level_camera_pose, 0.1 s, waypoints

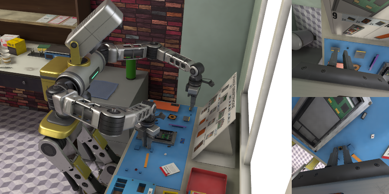R 23 979 1152, 0 100 0, 75 0 -66, 17. L 272 939 1449, 0 100 0, -33 0 -94, 17. Base. Camera 994, 1 53 85, 100 -2 0
R506745538500600500575500434017 L568735612500600500467500406017 B500500500

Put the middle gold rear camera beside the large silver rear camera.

R506745538500600500576500435010 L568735612499600500466500406017
